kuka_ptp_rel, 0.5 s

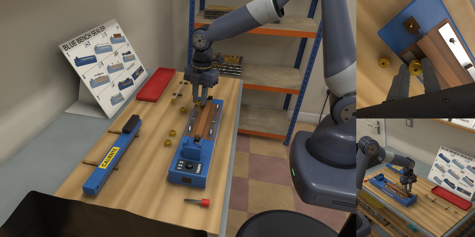R joints 10 34 86 0 60 -79, 507 -74 946, 0 0 -100, -94 35 0, 22. Torso joints 488. Base. Camera 380 759 1408, 20 -82 -54, -97 -25 2

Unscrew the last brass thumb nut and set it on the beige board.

PTP_REL {A1 0.03, A2 -0.02, A3 0.00, A4 -0.05, A5 0.17, A6 -64.17}
GRIP(12.4)
